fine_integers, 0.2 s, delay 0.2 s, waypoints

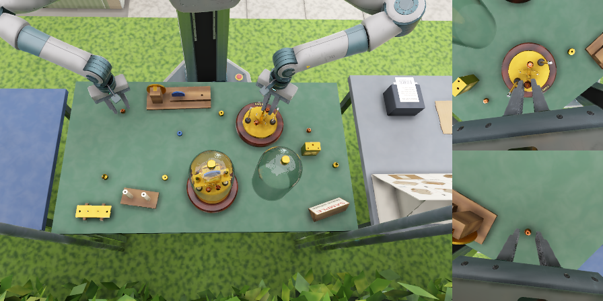R 355 -376 41, 1 1 -100, 31 -95 -1, 40. L 468 179 111, 9 -8 -99, -66 -75 0, 18. Base. Camera 987 -85 1189, -33 8 -94, 14 99 3
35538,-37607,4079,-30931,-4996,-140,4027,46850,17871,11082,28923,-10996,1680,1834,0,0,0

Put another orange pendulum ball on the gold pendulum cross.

35507,-37577,3187,-30925,-4995,-145,4027,46841,17801,10118,28920,-10994,1677,39,-66,-53,-2
